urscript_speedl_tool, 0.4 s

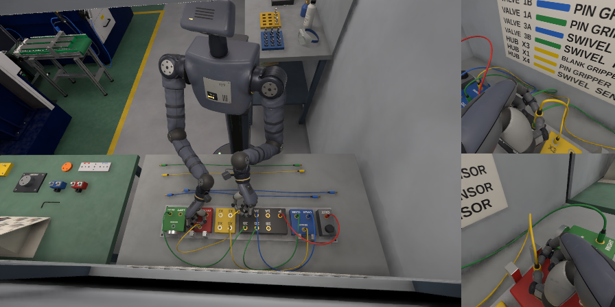R -223 989 169, 23 75 -62, -92 -4 -39, 2, tips 17 34 106, 19 57 109, 6 45 63, -10 43 55, -22 42 50. L -32 856 199, -43 77 -48, -74 1 67, 2, tips 19 -34 107, 18 -57 108, 6 -45 63, -10 -43 55, -22 -42 50. Base. Camera 1053, -7 87 49, 100 8 0

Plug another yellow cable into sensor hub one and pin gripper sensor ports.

speedl(in_tool([-0.012, 0.000, 0.011, 0.00, 0.00, 0.00]), a=5) # right
rq_move(254) # right
set_thumb([0.000, 0.000, 0.000]) # right
set_index([0.000, 0.000, 0.000]) # right
set_middle([0.000, 0.000, 0.000]) # right
set_ring([0.000, 0.000, 0.000]) # right
set_little([0.000, 0.000, 0.000]) # right
speedl(in_tool([0.000, 0.000, 0.000, 0.00, 0.00, 0.00]), a=5) # left
rq_move(255) # left
set_thumb([0.000, 0.000, 0.000]) # left
set_index([0.000, 0.000, 0.000]) # left
set_middle([0.000, 0.000, 0.000]) # left
set_ring([0.000, 0.000, 0.000]) # left
set_little([0.000, 0.000, 0.000]) # left
set_base([0.000, 0.000, 0.000])
